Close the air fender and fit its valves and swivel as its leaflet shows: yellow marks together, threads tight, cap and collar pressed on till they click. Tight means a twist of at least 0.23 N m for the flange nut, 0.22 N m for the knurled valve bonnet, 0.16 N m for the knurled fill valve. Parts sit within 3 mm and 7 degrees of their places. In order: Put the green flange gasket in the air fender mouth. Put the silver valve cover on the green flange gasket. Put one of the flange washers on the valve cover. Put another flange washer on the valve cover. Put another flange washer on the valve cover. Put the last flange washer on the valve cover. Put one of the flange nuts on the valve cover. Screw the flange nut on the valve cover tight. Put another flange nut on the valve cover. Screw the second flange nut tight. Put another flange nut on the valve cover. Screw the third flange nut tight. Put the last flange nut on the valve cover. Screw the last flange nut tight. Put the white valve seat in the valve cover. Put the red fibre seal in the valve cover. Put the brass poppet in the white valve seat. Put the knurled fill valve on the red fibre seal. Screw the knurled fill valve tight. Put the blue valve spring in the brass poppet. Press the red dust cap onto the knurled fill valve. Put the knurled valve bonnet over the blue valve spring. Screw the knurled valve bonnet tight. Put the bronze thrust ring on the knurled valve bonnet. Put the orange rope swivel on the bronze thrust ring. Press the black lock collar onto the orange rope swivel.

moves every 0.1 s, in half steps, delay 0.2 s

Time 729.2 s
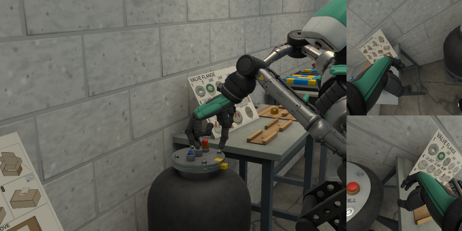C515 R550613651500600500451500587034t515522625i524571625m506571626r490540566l479539559e628539678 L522583500502600501597499477044t515483625i524424625m506423625r490460566l478461560e596578441

B494441478
B494439477
B493437477
B493435476
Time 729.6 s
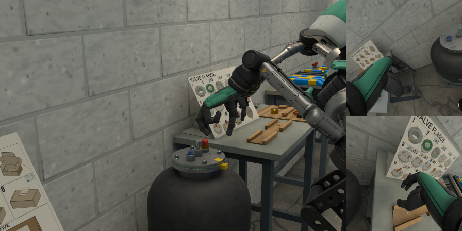C515 R568613676500600500457500590034t515522625i524571625m506571626r490540566l479539559e647539699 L530583527502600501596499471044t515483625i524424625m506423625r490460566l478461560e601578464

B493434476
B494434475
B493434475
B493434475
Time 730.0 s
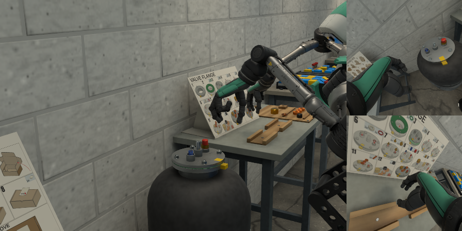C515 R590613704500600500463500593034t515522625i524571625m506571626r490540566l479539559e670539721 L542583558502600500593499464044t515483625i524424625m506423625r490460566l478461560e608578490

B493435476
B494436476
B494438477
B494440478
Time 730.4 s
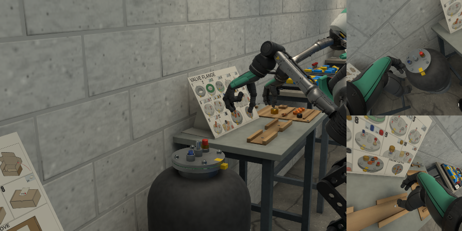C515 R614613731500600500470500595034t515522625i524571625m506571626r490540566l479539559e695539743 L556583589502600500591499458044t515483625i524424625m506423625r490460566l478461560e617578516

B494443479
B495446480
B495449481
B495452482
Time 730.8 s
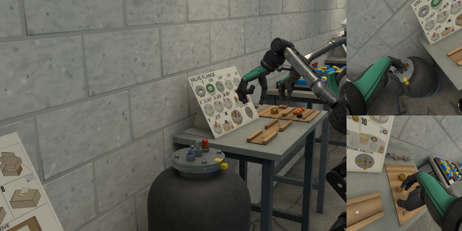C515 R638613754500600500476500597034t515522625i524571625m506571626r490540566l479539559e720539761 L571583616502600500588499452044t515483625i524424625m506423625r490460566l478461560e627578540

B496456484
B496461485
B497465487
B497470489
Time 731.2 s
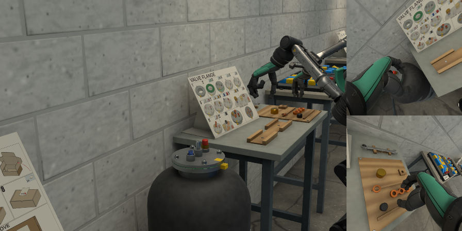C515 R658613772500600500481500598034t515522625i524571625m506571626r490540566l479539559e740539774 L584583637501600500585499448044t515483625i524424625m506423625r490460566l478461560e636578558

B498475491
B498481492
B499486494
B499491497
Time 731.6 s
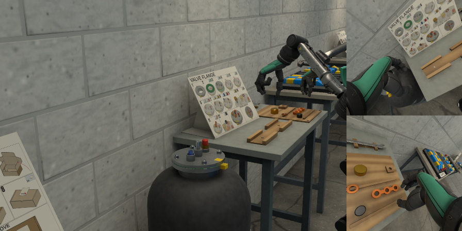C515 R671613782500600500484500599034t515522625i524571625m506571626r490540566l479539559e753539781 L593583650501600500583499445044t515483625i524424625m506423625r490460566l478461560e642578569

hold
hold
hold
hold
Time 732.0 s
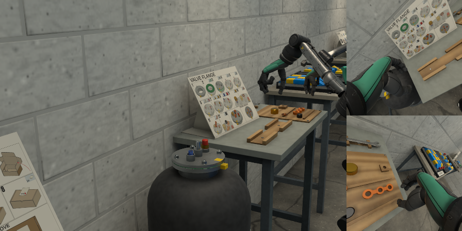C515 R676613786500600500485500599034t515522625i524571625m506571626r490540566l479539559e758539784 L596583655501600500583499444044t515483625i524424625m506423625r490460566l478461560e644578573

hold
hold
R480504498t500496499i500505500m501505499
R456510495t500491499i500511500m501510499
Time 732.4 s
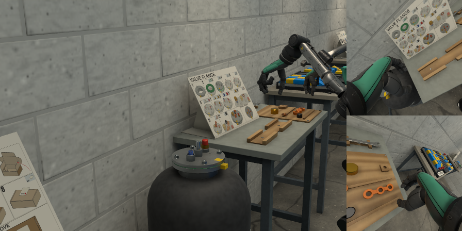C515 R675613785500600500485500599034t515522625i524571625m506571626r490540566l479539559e758539784 L596583654502600500583499444044t515483625i524424625m506423625r490460566l478461560e644578573

R430516494t500491500m500509500
R414520493
R402524493
R396524491
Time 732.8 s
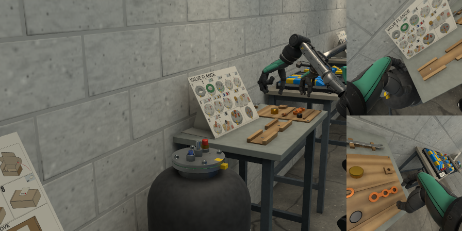C515 R668615785500600500485500599050t515515624i524580625m507580625r490540566l479539559e749539783 L596583654501600500583499444044t515483625i524424625m506423625r490460566l478461560e644578573

R394526491502502502500
R398524492
R412520493
R430516494
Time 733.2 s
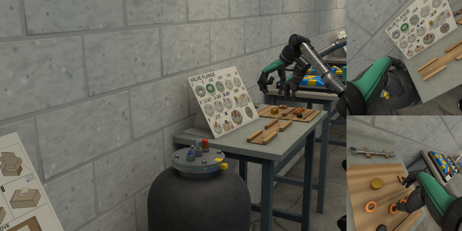C515 R646620784500600500486500599054t515512625i524581625m506581625r490540566l479539559e728543779 L596583654501600500583499444044t515483625i524424625m506423625r490460566l478461560e644578573

R454510497
R472506498
R485502501
R492502500
